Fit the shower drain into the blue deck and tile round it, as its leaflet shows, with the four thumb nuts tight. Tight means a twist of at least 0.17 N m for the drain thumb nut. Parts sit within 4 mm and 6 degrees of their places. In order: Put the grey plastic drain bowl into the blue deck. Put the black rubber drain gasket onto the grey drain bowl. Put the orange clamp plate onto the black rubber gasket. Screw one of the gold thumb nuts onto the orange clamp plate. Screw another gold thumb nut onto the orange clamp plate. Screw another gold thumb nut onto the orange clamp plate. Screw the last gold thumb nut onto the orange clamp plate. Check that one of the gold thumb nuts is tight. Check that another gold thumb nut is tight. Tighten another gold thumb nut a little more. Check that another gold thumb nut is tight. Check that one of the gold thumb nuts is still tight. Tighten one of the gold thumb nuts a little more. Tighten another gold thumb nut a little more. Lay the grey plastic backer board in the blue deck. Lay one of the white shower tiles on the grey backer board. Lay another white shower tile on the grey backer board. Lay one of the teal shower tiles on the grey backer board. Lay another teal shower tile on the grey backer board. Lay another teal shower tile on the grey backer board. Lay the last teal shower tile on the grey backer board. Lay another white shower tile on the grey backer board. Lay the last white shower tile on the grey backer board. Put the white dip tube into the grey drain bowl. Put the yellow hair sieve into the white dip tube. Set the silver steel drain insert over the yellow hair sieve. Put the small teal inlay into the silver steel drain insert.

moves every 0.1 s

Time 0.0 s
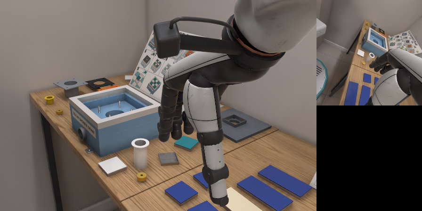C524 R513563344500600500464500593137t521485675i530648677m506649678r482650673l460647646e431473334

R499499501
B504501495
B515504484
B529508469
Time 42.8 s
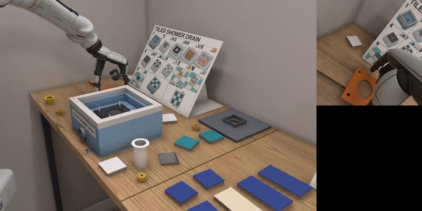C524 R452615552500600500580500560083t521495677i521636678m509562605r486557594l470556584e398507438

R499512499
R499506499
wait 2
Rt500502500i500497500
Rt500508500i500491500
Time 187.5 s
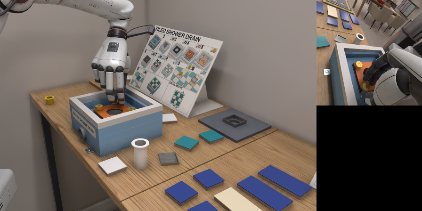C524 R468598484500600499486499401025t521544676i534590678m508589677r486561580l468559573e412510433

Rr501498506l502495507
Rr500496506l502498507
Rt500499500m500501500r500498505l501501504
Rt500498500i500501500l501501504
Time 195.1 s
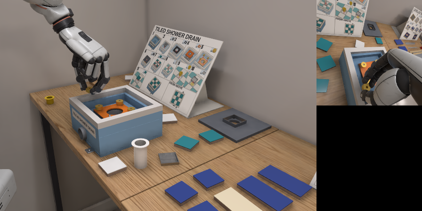C524 R445587479486599502598514487014t522546676i534581678m509582678r486561580l469560572e381485387

R507500491501469497500
R506500491501470498500
R506500490501469498500
R506500491502470498500
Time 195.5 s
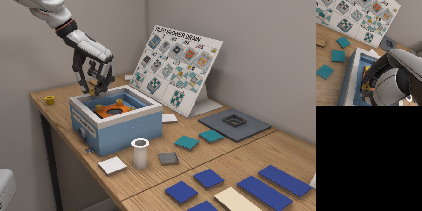C524 R448587476489599496594512533014t522546676i534581678m509582678r486561580l469560572e377485378

R505500492502473498500
R505500492502475498500
R505501493501477499500
R505500493501479499500
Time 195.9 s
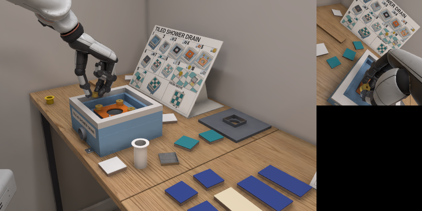C524 R450587472493600494574509567014t522546676i534581678m509582678r486561580l469560572e373486374

R504500494501480499500
R504500494502481500500
R505501493502480500500
R505501493501480500500
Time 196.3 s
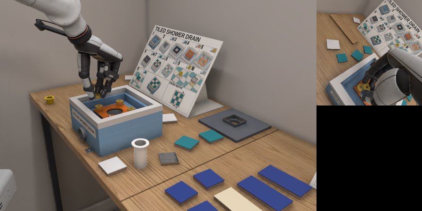C524 R453588470496600494550507586014t522546676i534581678m509582678r486561580l469560572e372486375

R506501491501479500500m499494497
R507501490501478500500
R508501489501477500500
R509502488501475501500
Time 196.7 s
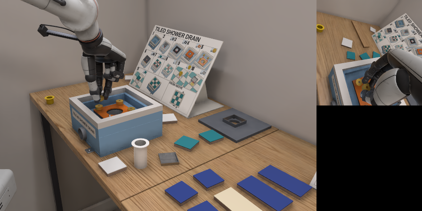C524 R456588466500600494519506598014t522546676i534581678m509582678r486561580l469560572e376485380

R509502488501473501500
R509503488501471501500
R508503488501470501500
R508504488500469501500
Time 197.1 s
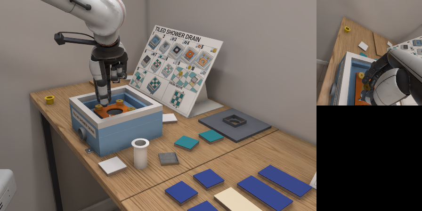C524 R460589461502600497476503597014t522546676i534581678m509582678r486561580l469560572e387486386

R508504489500468502500
R507504490499469502500
R506504491499469502500
R505505492499469502500
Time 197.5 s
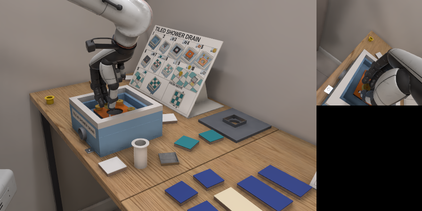C524 R463590457502600500434501575014t522546676i534581678m509582678r486561580l469560572e401488393

R504506494499472502500
R502506497498479502500
R500505498498486502500
R499503499
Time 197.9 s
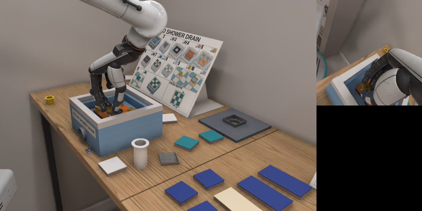C524 R464593456500600500413500550014t522546676i534581678m509582678r486561580l469560572e409492398

hold
R499500499499500500500
hold
R499500500
